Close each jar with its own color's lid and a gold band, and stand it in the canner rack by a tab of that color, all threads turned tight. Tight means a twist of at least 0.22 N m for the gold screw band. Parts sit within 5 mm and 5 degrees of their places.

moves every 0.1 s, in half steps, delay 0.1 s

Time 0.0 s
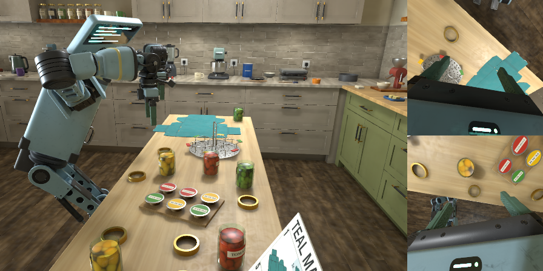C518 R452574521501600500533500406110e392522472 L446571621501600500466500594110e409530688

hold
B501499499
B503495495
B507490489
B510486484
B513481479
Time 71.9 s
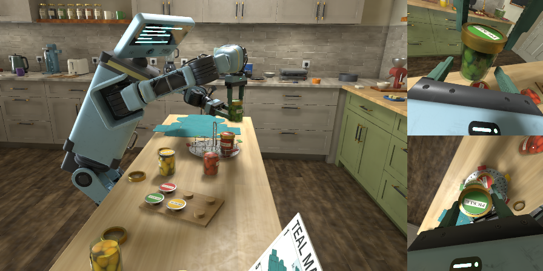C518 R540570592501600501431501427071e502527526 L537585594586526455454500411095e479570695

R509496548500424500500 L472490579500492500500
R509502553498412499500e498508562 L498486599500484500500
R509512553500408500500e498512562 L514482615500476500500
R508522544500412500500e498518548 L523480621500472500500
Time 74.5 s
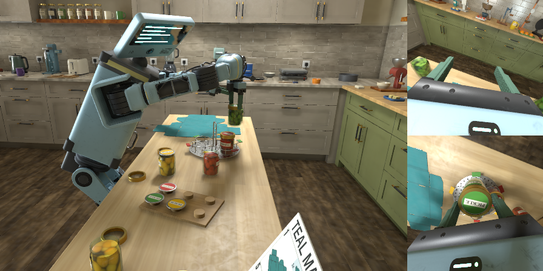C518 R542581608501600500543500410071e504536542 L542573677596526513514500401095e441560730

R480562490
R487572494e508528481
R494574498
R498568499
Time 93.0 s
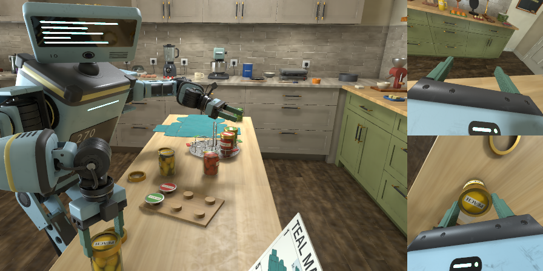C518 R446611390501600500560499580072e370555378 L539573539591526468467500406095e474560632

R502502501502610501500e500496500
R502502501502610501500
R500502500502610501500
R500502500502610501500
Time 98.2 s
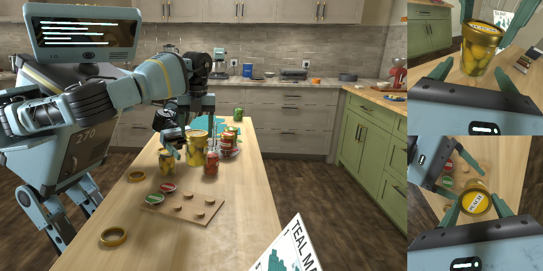C518 R497569464501600500600499498072e436535421 L495585467555526421418501443095e491572583

L521500471
L510498486
R499496502 L503498497
hold
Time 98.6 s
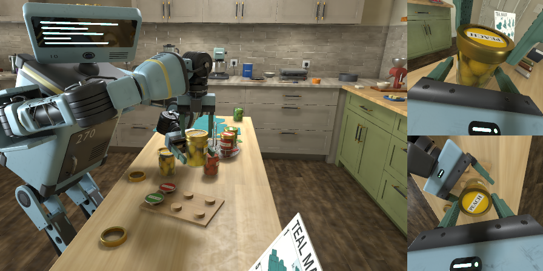C518 R497569464501600500600499498072e436535421 L500585460555526421418500443095e491571578

hold
hold
L500500500500500500470
hold
L501500502
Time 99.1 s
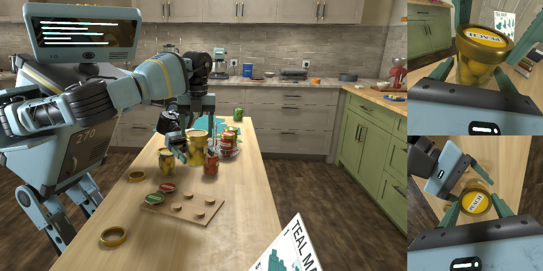C518 R497569464501600500600499498072e436535421 L500585460555526421418500443085e491571578

hold
hold
hold
R501498498500514500500
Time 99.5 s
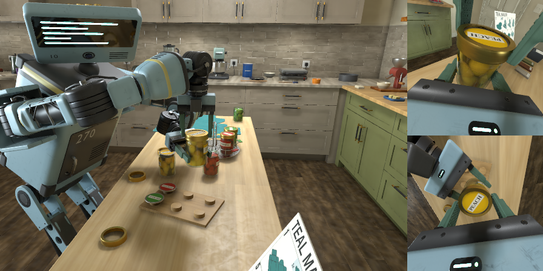C518 R497569464501600500600499498072e436535422 L501585460555526421418501443069e491571578

R501498498500536500500
R500498500500562500500e498488501
R500498500500584500500
R500498500501598498500
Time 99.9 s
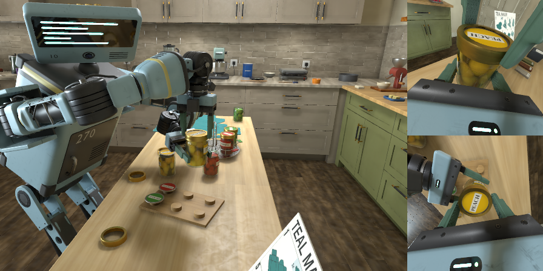C518 R497569464500600500593500463072e436535422 L501585460555526421418501443069e491571578

R500498500501602498500
R501498498500602500500e496486501
R501498498500602500500
R500498500501602498500
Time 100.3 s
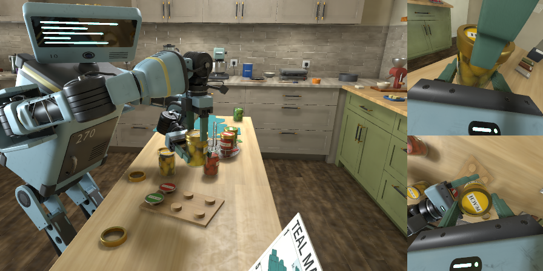C518 R497569464500600500541500409072e436533422 L500585460555526421418501443069e491571578

R500498500501602498500e496490499
R501498498500604500500
R500498500500602500500e494488500
R500500500501602498500 L498500499
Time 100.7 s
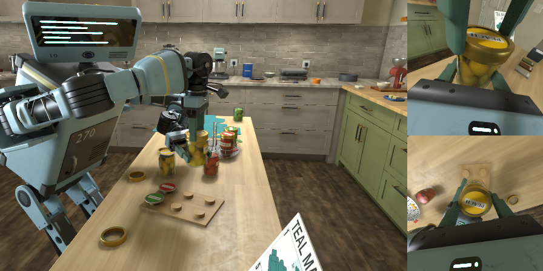C518 R497570464501600500465500406072e435531422 L501586460555526421418501443069e491571578

R500498500501602498500e494484500
R500498500502602499500
R500498500501602498500
R500498500501588498500
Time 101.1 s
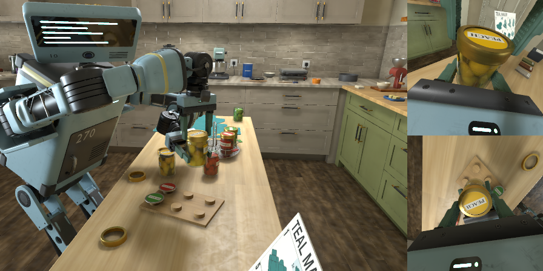C518 R497570464500600500410500457072e434528422 L500586460555526421418501443069e491571578

R500498500501560498500
R502498501501534496500e496492499
R502498501
R502498501501506498500
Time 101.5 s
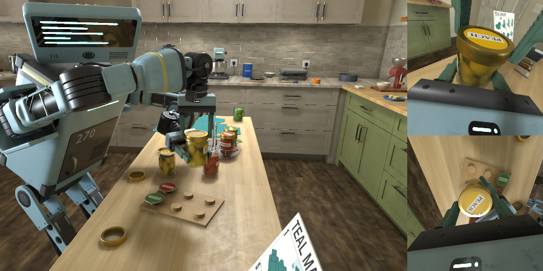C518 R497570463500600500400500493072e434527422 L500586460554526420417501444069e491571578

hold
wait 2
B500501500
B499503500
B498506500
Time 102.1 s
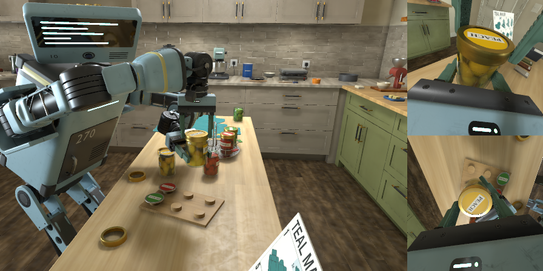C518 R497570464500600500400500494072e434527422 L500586460554526420417500444069e492571579

B497509500
B496513500
B495516500
B494518499
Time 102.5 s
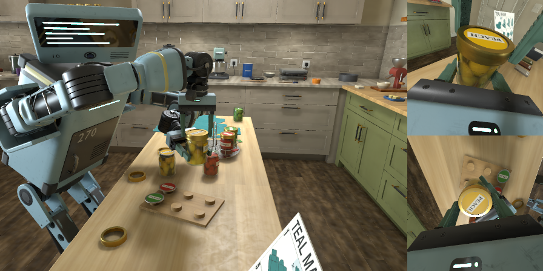C518 R497570467500600500400500494072e434527426 L500586463554526420417500444069e492571583

B493521499
B492524499
B491526500
B490528500
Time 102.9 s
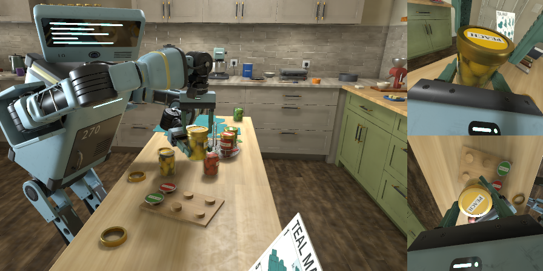C518 R497570477500600500400500495072e434527436 L501586473554526420417500445069e492571592

B489530499
B489532499
B489534499
B488536499
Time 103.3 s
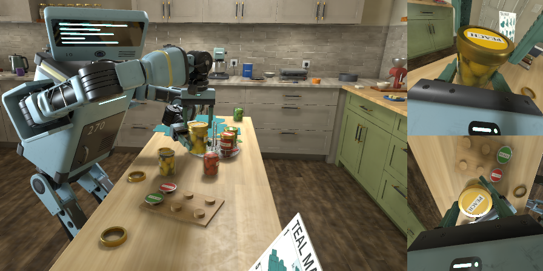C518 R497570491500600500400500495072e434527450 L501586487553526420417500445069e492571606

B488536499
B487537499
B487538499
B487539499
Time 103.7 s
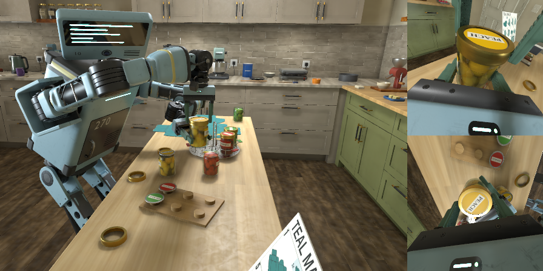C518 R498570507500600500400500495072e434527466 L501586504553526419416500445069e493571622

B487539499
B487539499
B487538499
B487538499
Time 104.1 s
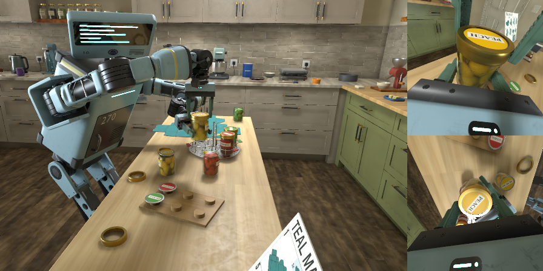C518 R498570523500600500400500496072e434527484 L502586519553526419416500445069e494571640

B488537499
B488536499
B488534499
B489532499
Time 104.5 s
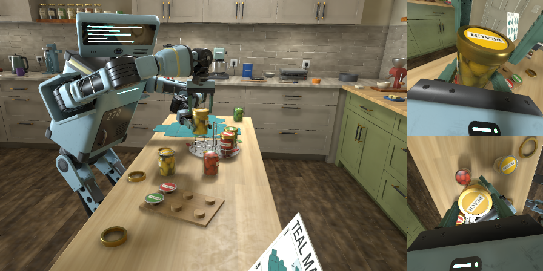C518 R499570542500600500400500496072e435527502 L502586539553526419416500445069e495571657

B490531499
B490529500
B491527500
B492525499
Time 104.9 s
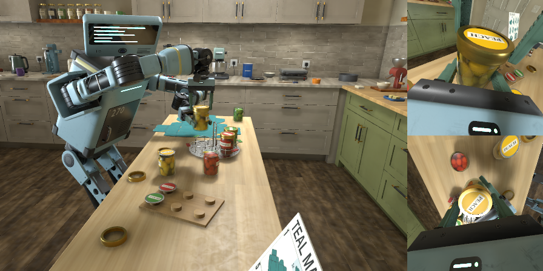C518 R499570556500600500400500496072e435527516 L503586553553526419416500446069e495571671

B493522499
B493519500
B494516500
B496513499
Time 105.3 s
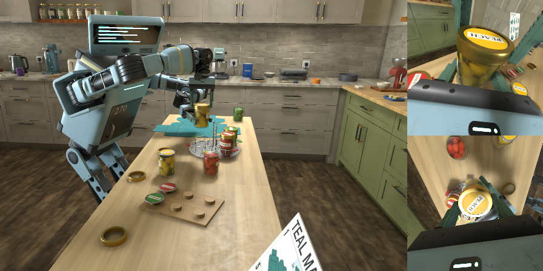C518 R500570567500600500400500496072e435527526 L503586563552526419416500446069e496571682

B497510499
B498507500
B498504500
hold
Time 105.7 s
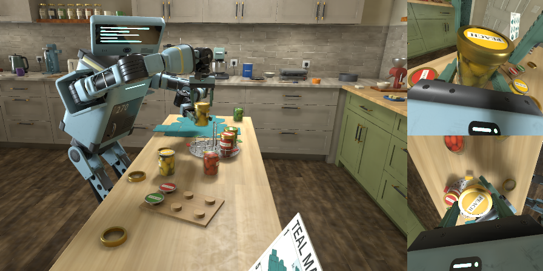C518 R500570572500600500400500497072e436527531 L503586568552526419416500446069e496571686

hold
hold
hold
hold
